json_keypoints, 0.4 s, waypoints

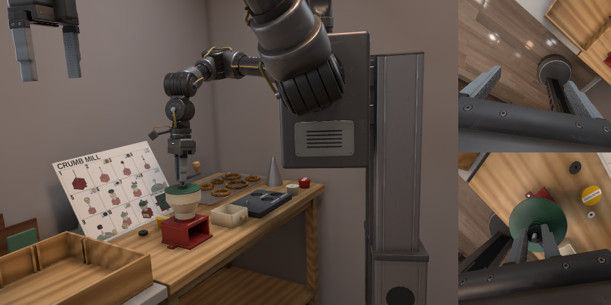R 478 -189 208, 3 15 -99, 63 -77 -10, 23. L 463 428 546, 0 0 -100, 0 -100 0, 110. Base. Camera 57 1052 539, 20 -96 -20, -98 -19 -6
{"right": {"points": [474.3, -207.1, 326.2, 464.1, -172.6, 209.7, 491.6, -205.8, 205.5]}, "left": {"points": [463.1, 428.5, 665.7, 463.1, 363.5, 545.7, 462.8, 493.5, 545.7]}, "base": [0.0, 0.0, 0.000]}

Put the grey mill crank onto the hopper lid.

{"right": {"points": [461.1, -202.3, 322.1, 469.4, -181.0, 203.9, 482.2, -196.4, 203.7]}, "left": {"points": [462.3, 429.3, 665.8, 462.4, 364.2, 545.8, 462.0, 494.2, 545.7]}}
